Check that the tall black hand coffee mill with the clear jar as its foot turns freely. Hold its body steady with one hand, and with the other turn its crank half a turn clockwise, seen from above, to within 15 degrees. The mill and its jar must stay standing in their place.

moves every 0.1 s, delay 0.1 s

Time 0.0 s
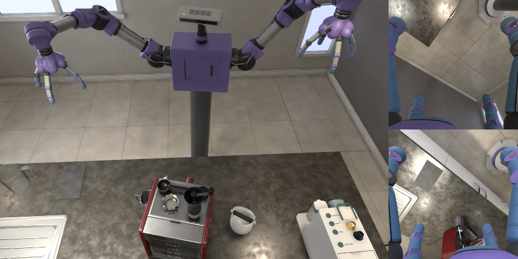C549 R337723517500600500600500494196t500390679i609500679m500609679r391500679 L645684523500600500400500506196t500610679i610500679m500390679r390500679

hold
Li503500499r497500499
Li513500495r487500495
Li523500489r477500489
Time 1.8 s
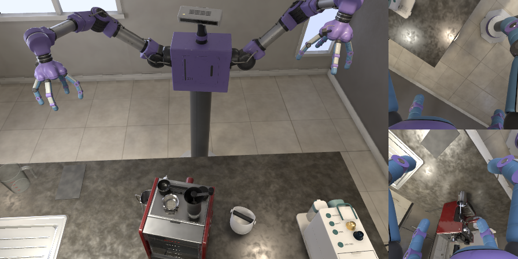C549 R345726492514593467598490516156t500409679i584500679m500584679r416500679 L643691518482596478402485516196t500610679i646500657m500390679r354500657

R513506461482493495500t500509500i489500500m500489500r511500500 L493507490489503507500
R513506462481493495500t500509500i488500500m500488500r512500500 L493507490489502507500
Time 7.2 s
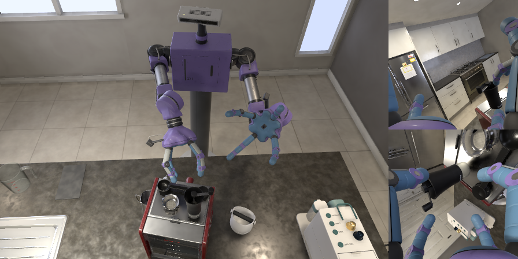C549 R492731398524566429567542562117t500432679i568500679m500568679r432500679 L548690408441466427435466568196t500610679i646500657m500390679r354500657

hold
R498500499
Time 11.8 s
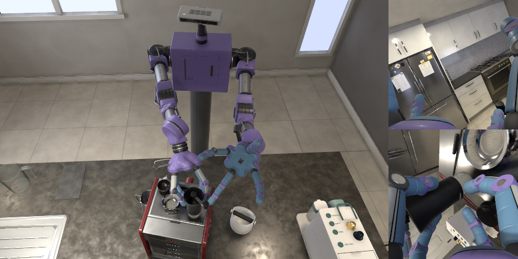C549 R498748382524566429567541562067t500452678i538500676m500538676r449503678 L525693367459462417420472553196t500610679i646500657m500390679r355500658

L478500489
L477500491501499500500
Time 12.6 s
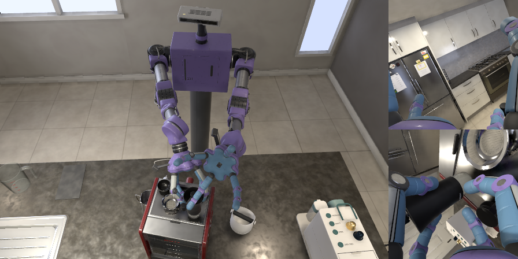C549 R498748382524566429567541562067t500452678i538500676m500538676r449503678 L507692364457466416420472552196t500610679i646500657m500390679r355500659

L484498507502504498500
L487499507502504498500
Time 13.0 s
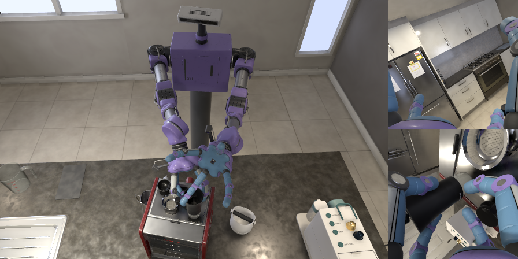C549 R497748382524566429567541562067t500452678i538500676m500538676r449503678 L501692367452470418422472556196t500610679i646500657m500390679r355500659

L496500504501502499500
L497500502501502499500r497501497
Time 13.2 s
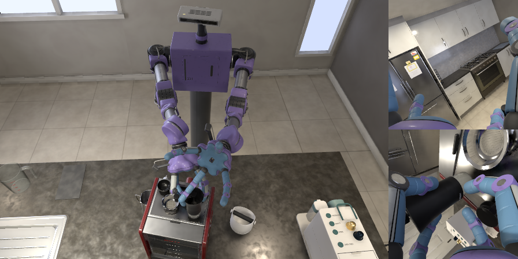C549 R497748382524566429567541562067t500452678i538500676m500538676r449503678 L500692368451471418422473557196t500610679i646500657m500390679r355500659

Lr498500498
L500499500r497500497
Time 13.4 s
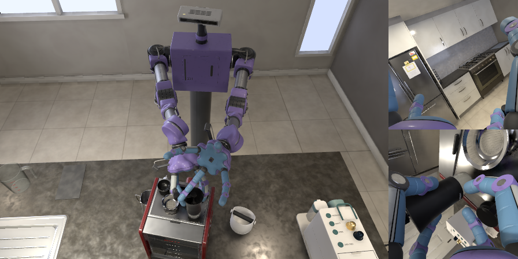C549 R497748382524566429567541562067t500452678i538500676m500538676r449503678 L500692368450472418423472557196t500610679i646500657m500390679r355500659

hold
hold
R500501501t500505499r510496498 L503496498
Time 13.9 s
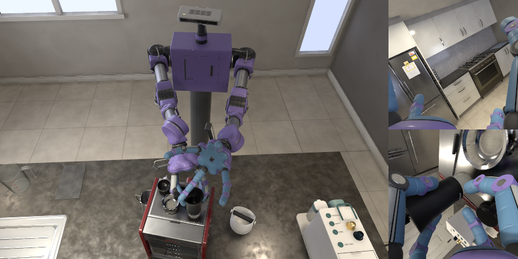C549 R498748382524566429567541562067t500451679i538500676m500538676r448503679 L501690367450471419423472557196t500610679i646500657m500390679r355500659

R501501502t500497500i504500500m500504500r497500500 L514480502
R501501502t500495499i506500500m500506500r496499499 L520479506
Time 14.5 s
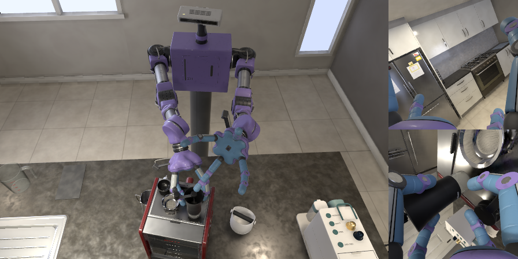C549 R498748383524566429567541562092t500441679i553500678m500553678r440502679 L518679373450472418423472557196t500610679i646500657m500390679r356500659

R498494506t500490500i515500501m500516501 L544497519
R497491509i507500500 L543500522
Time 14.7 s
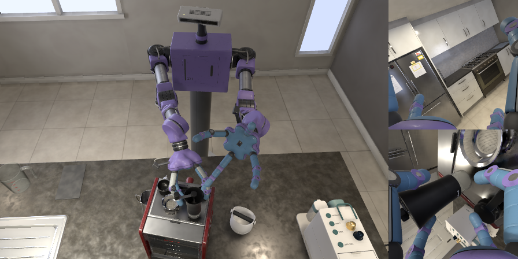C549 R497747385524566429567541562114t500432679i565500679m500565679r432501679 L527678377450472418423472557196t500610679i646500657m500390679r355500659

R495489513 L542501524
R491485517 L539503524
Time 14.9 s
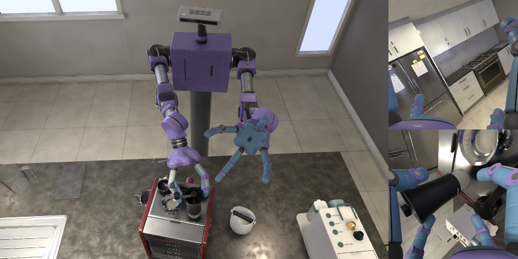C549 R496745387524566429567542562117t500432679i568500678m500568679r431501679 L536679382450472418423472557196t500610679i646500657m500390679r356500659

R485482520 L534504524
R475482522 L528505522
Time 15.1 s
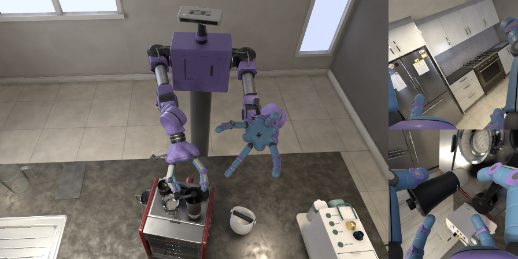C549 R493741391524566429567542562117t500432679i568500678m500568679r431501679 L544679387450472418423472557196t500610679i646500657m500390679r356500659

R467484524 L523505520
R461487525 L517504515
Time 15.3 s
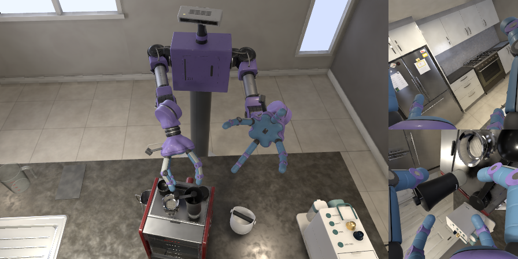C549 R487737396524566429567542561117t500432679i568500678m500568679r431501679 L549680392450472418423472557196t500610679i646500657m500390679r356500659

R459489524 L511503510
R463492521 L505501505
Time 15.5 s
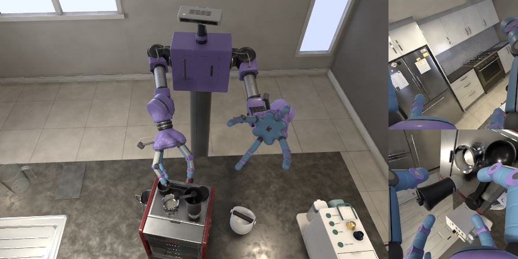C549 R476735403524566429567542561117t500432679i568500678m500568679r431500679 L552681395450472418423472557196t500610679i646500657m500390679r356500659

R470496516
R484498509
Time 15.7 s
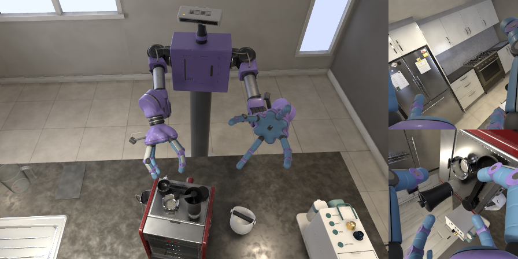C549 R472734405524566429567542561117t500432679i568500678m500568679r431500679 L552681395450472418423472557196t500610679i646500657m500390679r356500659

R494500503
hold
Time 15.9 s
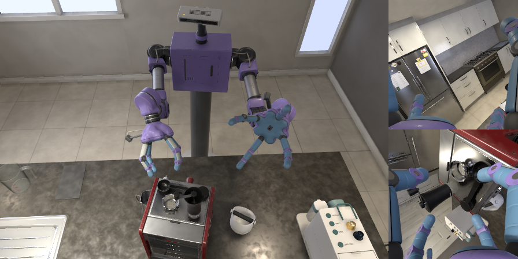C549 R470734406524566429567542562117t500431679i568500678m500568679r431500679 L552681395450472418423472557196t500610679i646500657m500390679r356500659

hold
hold
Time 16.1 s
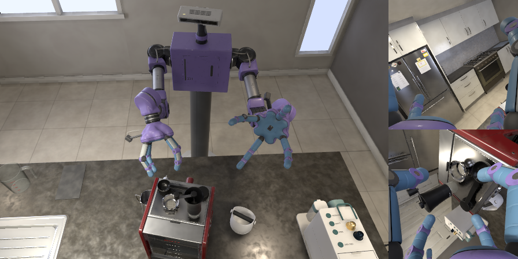C549 R470734406524566429567541562117t500431679i568500678m500568679r431500679 L552681395450472418423472557196t500610679i646500657m500390679r356500659

hold
hold
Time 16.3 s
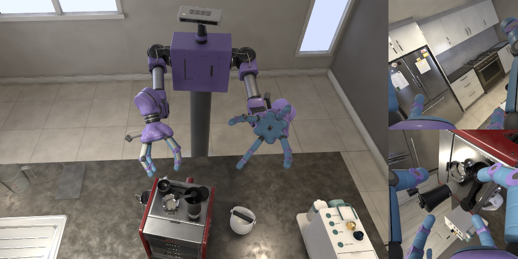C549 R470734406524566429567541562117t500431679i568500678m500568679r431500679 L552681395450472418423472557196t500610679i646500657m500390679r356500659

hold
hold
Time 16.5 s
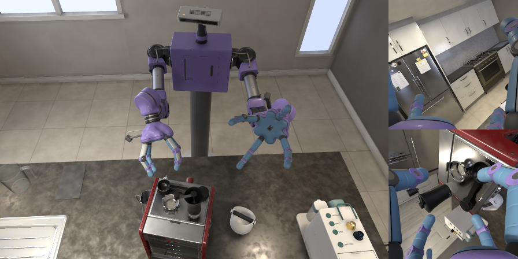C549 R470734406524566429567541562117t500431679i568500678m500568679r431500679 L552681395450472418423472557196t500610679i646500657m500390679r356500659

hold
hold
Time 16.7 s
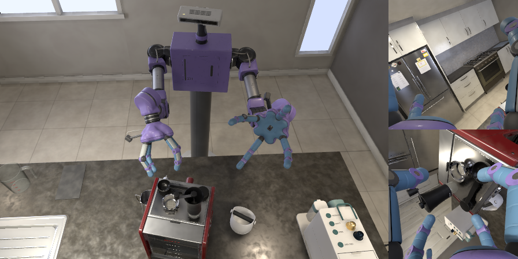C549 R470734406524566429567541562117t500431679i568500678m500568679r431500679 L552681395450472418423472557196t500610679i646500657m500390679r356500659

done
